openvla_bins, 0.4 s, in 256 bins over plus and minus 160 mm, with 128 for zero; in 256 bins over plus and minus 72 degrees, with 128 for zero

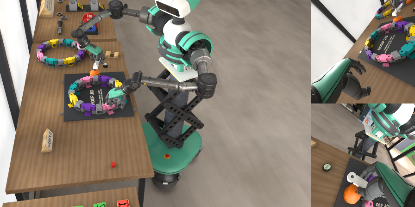R -373 -268 2030, -5 77 63, 100 8 -2, 23, tips 15 27 124, 24 65 126, 7 65 126, -10 42 56, -22 42 51. L -202 8 1645, -9 78 62, 95 25 -18, 44, tips 16 -17 124, 24 -76 125, 6 -76 125, -10 -40 66, -21 -39 59. Base. Camera 1187, 8 -78 -62

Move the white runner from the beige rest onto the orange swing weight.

119 159 108 130 109 113 21 128 128 128 128 128 128 128 128 128 128 128 128 128 128 128 128 128 128 128 128 128 118 128 128 128 128 128 128 128 128 128 128 128 128 128 128 128 128 128 128
